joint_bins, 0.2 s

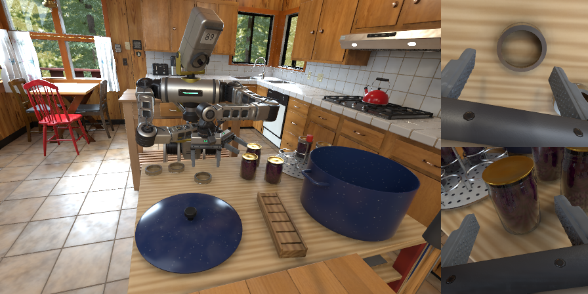R joints 60 -4 -105 112 -15 -66 -97, 291 240 75, 55 79 -26, 82 -57 0, 88. L joints 85 25 -85 96 -94 94 67, 444 69 74, 0 1 -100, -5 -100 -1, 86. Torso joints 396. Base. Camera 1197 34 482, -91 11 -41, 10 99 5

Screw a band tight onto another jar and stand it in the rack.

128 128 128 128 128 128 128 203 123 122 125 123 124 123 134 198 128 128 128 128
